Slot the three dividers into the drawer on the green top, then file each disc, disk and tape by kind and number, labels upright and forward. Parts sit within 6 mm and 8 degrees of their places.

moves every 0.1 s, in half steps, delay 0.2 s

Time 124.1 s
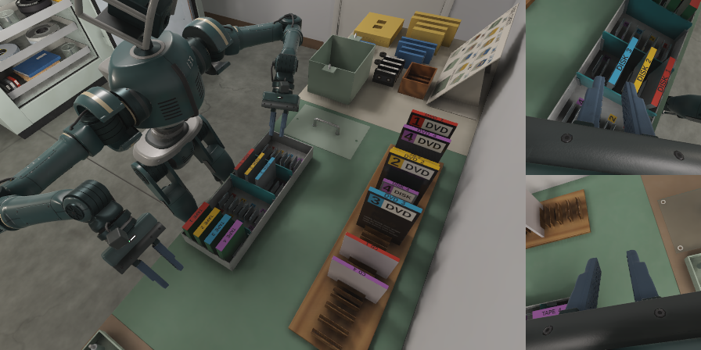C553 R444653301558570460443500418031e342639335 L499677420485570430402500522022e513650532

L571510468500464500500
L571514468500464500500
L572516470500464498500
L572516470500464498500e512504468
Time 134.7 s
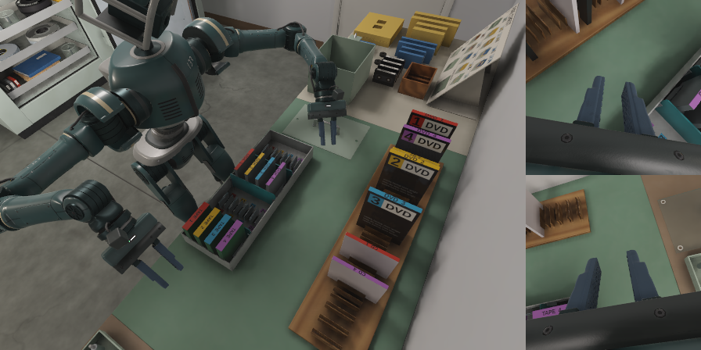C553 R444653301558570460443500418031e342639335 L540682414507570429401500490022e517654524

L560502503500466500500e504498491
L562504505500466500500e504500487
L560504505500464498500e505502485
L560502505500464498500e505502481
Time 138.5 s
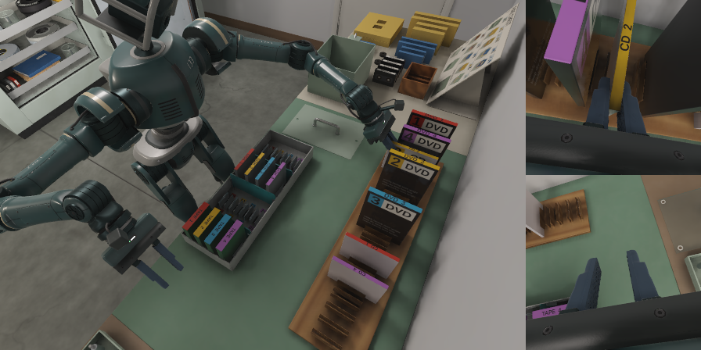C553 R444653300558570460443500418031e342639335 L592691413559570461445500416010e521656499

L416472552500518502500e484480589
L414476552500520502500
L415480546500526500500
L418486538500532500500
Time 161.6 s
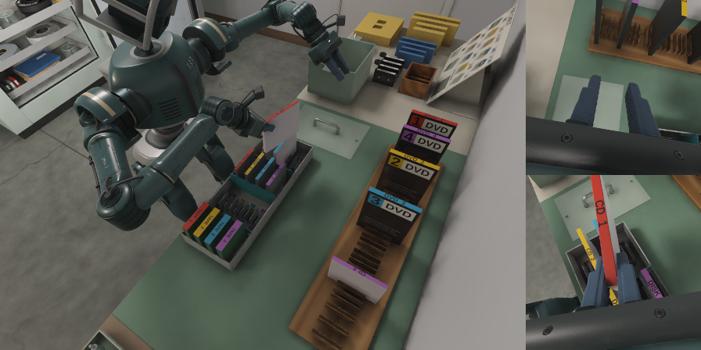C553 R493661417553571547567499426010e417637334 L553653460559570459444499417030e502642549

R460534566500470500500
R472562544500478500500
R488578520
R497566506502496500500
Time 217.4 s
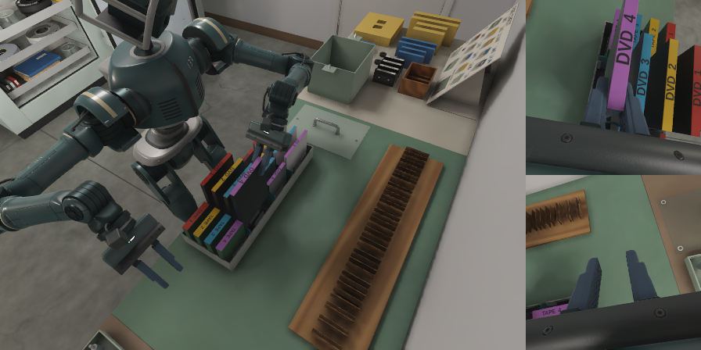C553 R444653300559570460443500418030e342639334 L484670378463573442415500553014e519658478

L500534498
L500536500
L500526502
L500514500
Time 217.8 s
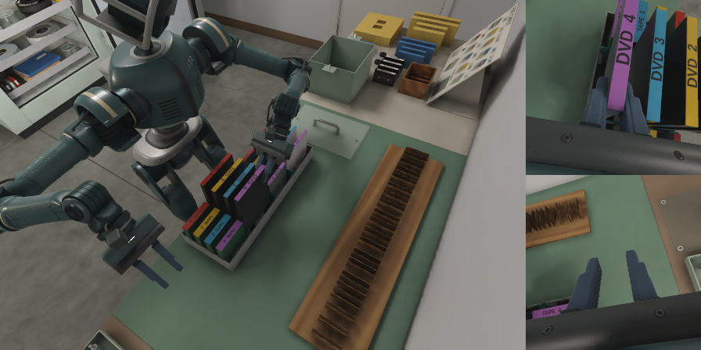C553 R444653300559570460443500418030e342639334 L485680379462570439415500553014e518665483

L500504500
hold
hold
L500502500500500500510
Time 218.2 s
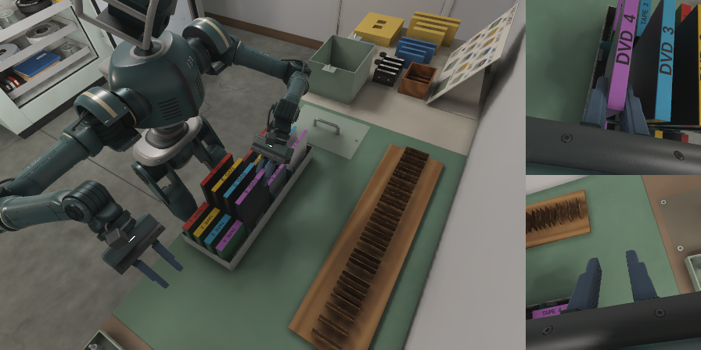C553 R444653300559570460443500418030e342639334 L485684380462570439415500553014e517667484

hold
hold
hold
L505490507
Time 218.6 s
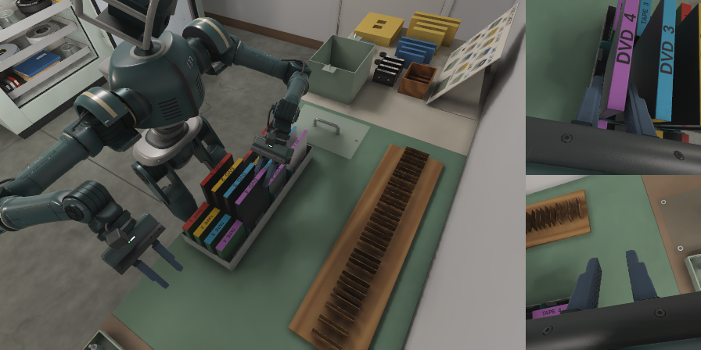C553 R444653300559570460443500418030e342639334 L485684380462570439415500553024e517667484

L515476521
L524454537
L532432548
L535416553
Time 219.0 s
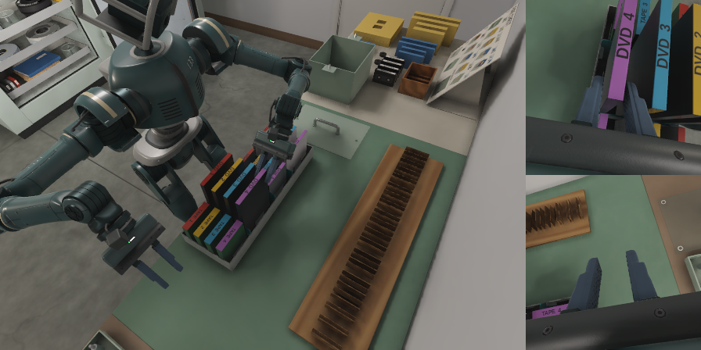C553 R444653300559570460443500418030e342639334 L487680383462570439415500553024e518666485

L534412551
L532412546
L529414544
L526428537500500500536
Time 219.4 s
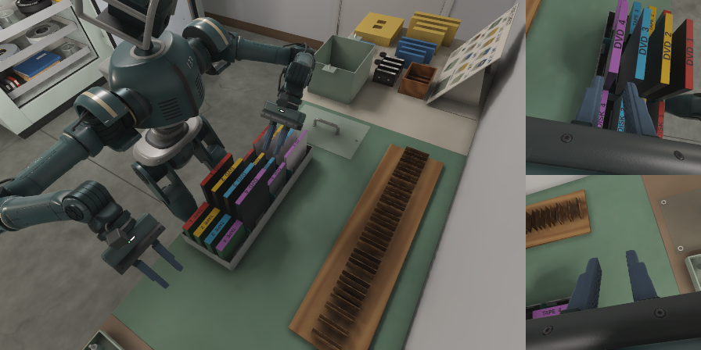C553 R445653300559570460443500418030e342639334 L494662394462570439415500553024e521658494

L517448527
L509470516
hold
hold
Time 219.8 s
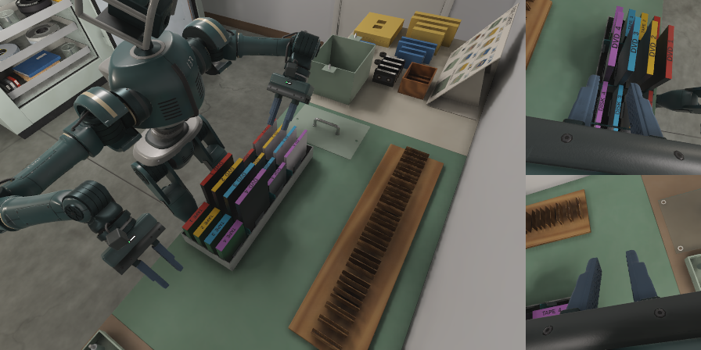C553 R444653300559570460443500418030e342639334 L499648402462570439415501553037e522650498

hold
hold
L500500500
hold
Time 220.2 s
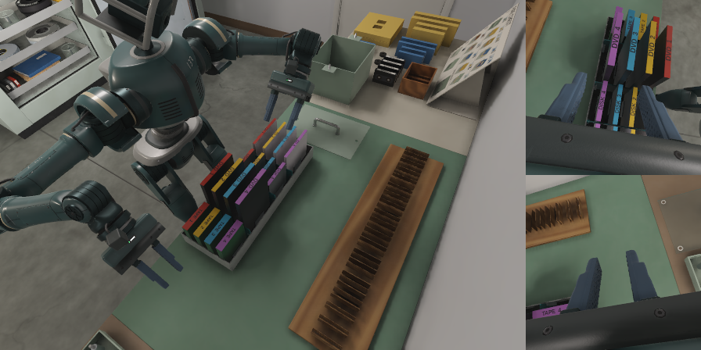C553 R444653300559570460443500418030e342639334 L499647402462570439415500553060e522650498

hold
hold
hold
hold
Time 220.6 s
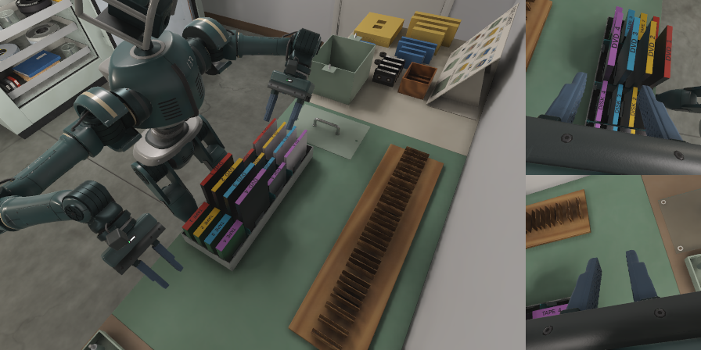C553 R444653300559570460443500418030e342639334 L499647402462570439415500553060e522650498

hold
hold
hold
hold
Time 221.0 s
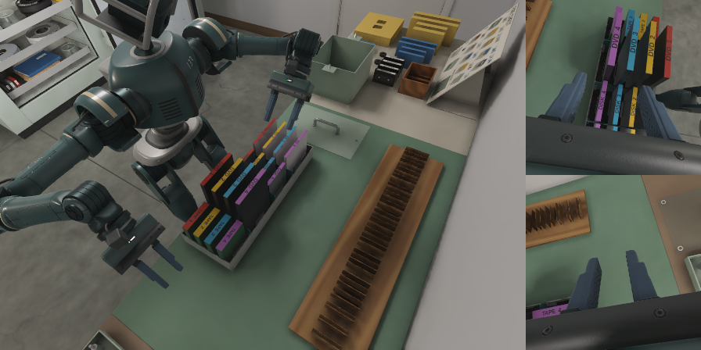C553 R444653300559570460443500418030e342639334 L499647402462570439415500553060e522650498

done
